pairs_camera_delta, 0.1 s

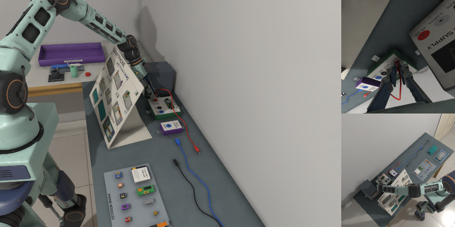R -90 -96 1181, 38 78 49, 18 -59 79, 10. Base. Camera 702, 8 -80 -60

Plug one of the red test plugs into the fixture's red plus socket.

position x=-3 y=+12 z=+7 rotation rx=-0.6 ry=-0.7 rz=+0.9 grip=-10 | base forward=+0 left=+0 turn_left=+0.0
